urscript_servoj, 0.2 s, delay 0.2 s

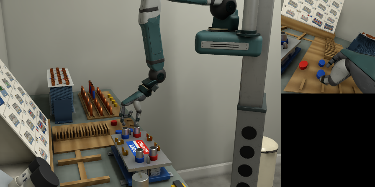R joints -41 71 118 -51 30, 377 320 44, -10 32 -94, 95 30 0, 20, tips 15 23 125, 16 72 126, 6 43 74. Torso joints 841. Base. Camera -93 1444 526, 34 -90 -28, -94 -35 0
servoj([-0.7239, 1.2414, 2.0653, -0.8851, 0.5291])
rq_move(202)
set_thumb([0.015, 0.023, 0.125])
set_index([0.016, 0.072, 0.126])
set_middle([0.006, 0.043, 0.074])
set_torso([0.841])
set_base([0.000, 0.000, 0.0000])

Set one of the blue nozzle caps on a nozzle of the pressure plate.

servoj([-0.7347, 1.2680, 2.0361, -0.8818, 0.5268])
rq_move(204)
set_index([0.015, 0.072, 0.126])
set_base([0.000, 0.000, 0.0001])
